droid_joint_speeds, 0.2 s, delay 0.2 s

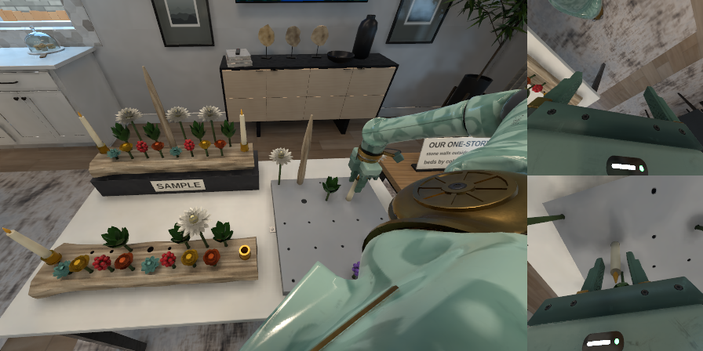R joints 57 101 -90 92 114 -62 -45, 244 -627 84, 0 0 -100, -77 64 0, 40. L joints 137 90 -117 122 144 -128 79, 326 424 309, 0 0 -100, 0 100 0, 110. Torso joints 397. Base. Head -43 44. Camera 106 -56 605, 52 -49 -70, -68 -73 0

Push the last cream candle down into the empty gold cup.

[0.01, 0.06, 0.05, 0.07, 0.01, -0.07, 0.04, 0.88, 0.00, 0.00, 0.00, 0.00, 0.00, 0.00, 0.00, 0.00, 0.000, 0.000, 0.000, 0.00, 0.00, 0.00]
